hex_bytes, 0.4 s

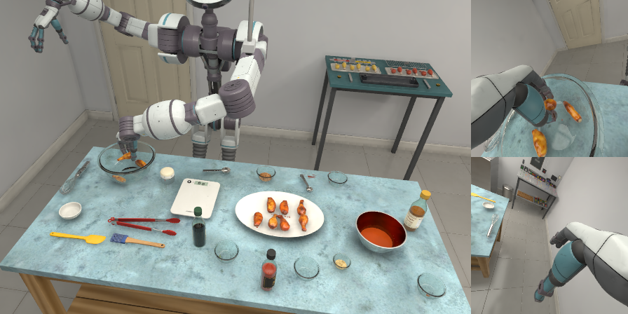R -861 611 1648, 0 100 -1, -54 -1 -84, 119, tips 21 -14 152, 30 130 154, 6 130 155. L -452 967 1265, -1 100 6, 62 5 -79, 32, tips 21 -33 153, 29 -81 155, 6 -89 154. Base. Camera 1060, 2 61 79, 100 -3 0

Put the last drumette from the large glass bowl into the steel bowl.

8008008008008008000008008008008008008008008008006C87095347B67D07F4DA8800800800800800800800800800800800800
